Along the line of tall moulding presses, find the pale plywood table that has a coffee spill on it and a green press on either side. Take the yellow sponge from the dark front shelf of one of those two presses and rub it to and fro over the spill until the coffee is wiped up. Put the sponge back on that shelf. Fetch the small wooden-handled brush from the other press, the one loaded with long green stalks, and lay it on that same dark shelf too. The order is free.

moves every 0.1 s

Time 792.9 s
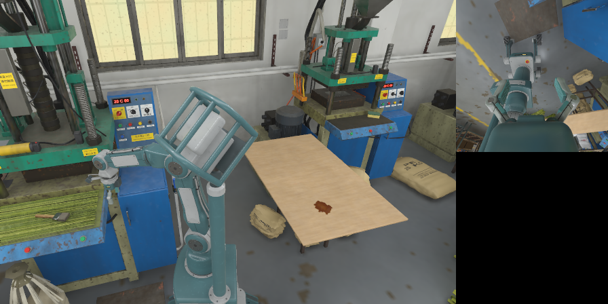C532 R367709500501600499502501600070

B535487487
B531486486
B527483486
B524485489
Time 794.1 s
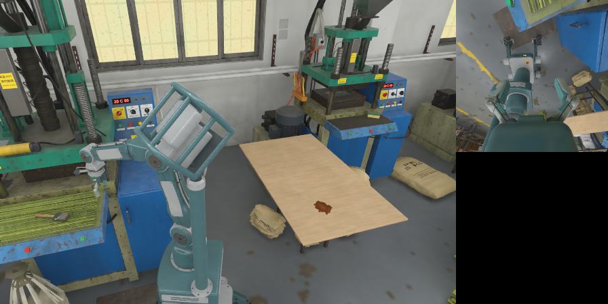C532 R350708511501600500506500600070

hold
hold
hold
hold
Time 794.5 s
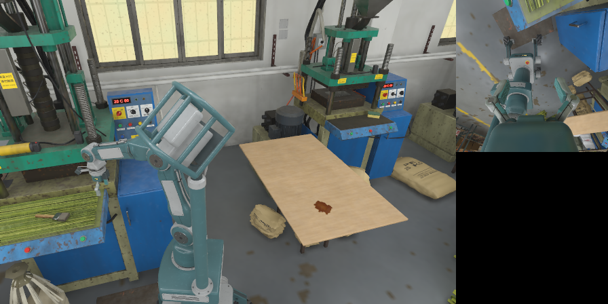C532 R351708512501600500506500600070

hold
hold
R491506501500500501500
R483511502501500503500
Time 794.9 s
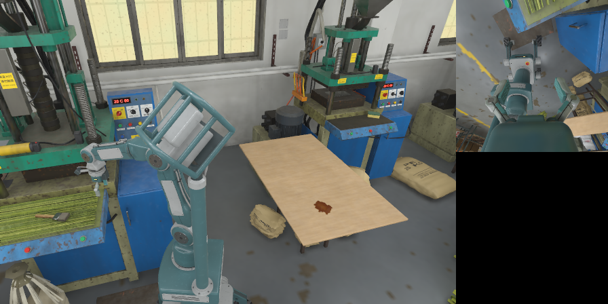C532 R349710512500600500506500600070

R477514502501500504500
R474515503500500504500
R469519504500500505500
R465521504501500507500
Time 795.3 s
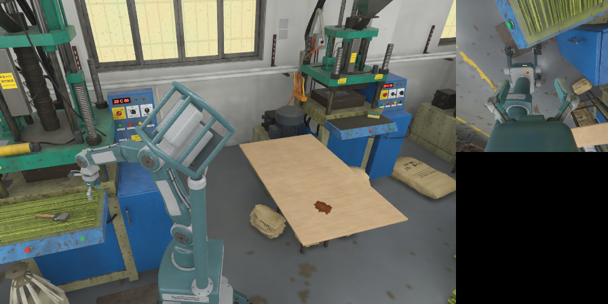C532 R338717513493600500506500600070

R460523504501500507500
R457525505500500508500
R457526506500500508500
R458525506501500508500
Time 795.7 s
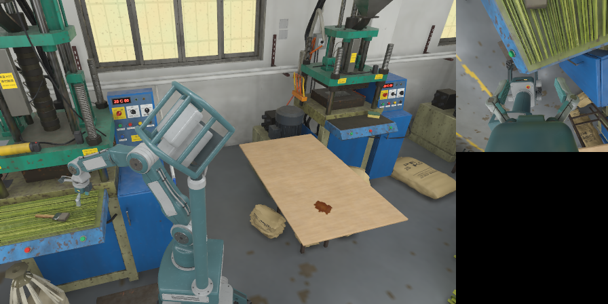C532 R322726515483599501506500600070

R460524505501500508500
R462522505501500507500
R466520504501500506500
R469518504500500506500
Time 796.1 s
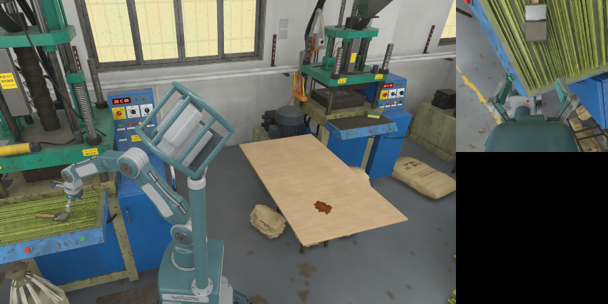C532 R307736517474596502507500600070

R473515504500500506500
R476514503500500505500
R480511502500500503500
R484509502501500502500
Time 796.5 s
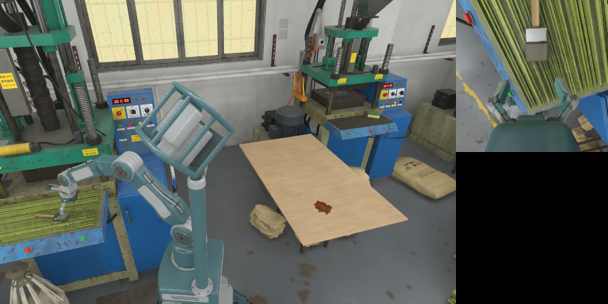C532 R296742518467594502507500600070

R490506502501500502500
hold
hold
hold
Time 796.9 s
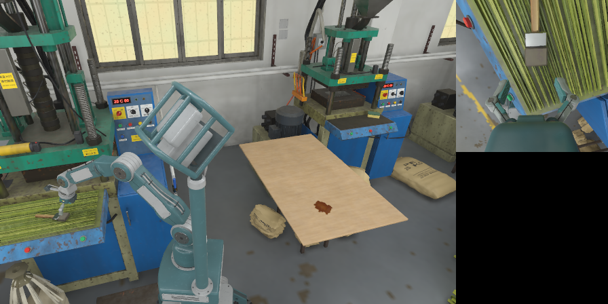C532 R295742518466594503507500600070

hold
hold
R497502501
hold
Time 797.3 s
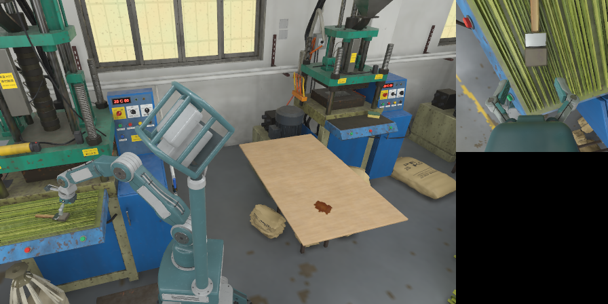C532 R295743518466594503507500600070

R497502501
hold
hold
R490503502500500500495
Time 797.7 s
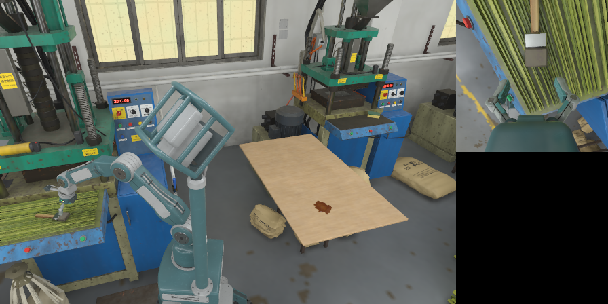C532 R294743518466594503507500600070

R481505503500500500488
R474506504
R471506505500500500487
R470508506
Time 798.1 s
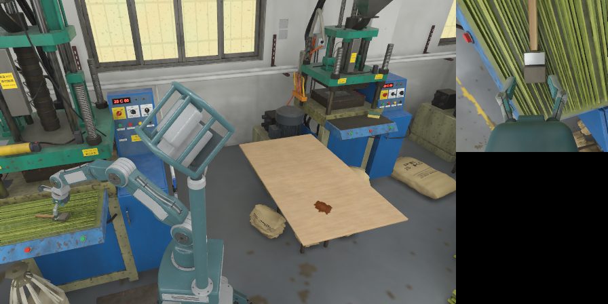C532 R284745520466594503507500600050

R470509505500500500493
R472511505
R476513504500500500496
R480515504
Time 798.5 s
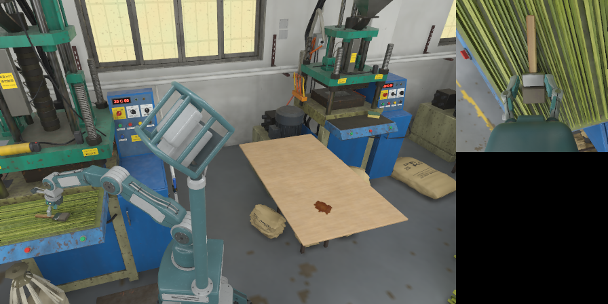C532 R274750522466594503507500600041

R483515503
R486515502
R489514501500500501497
R491513502
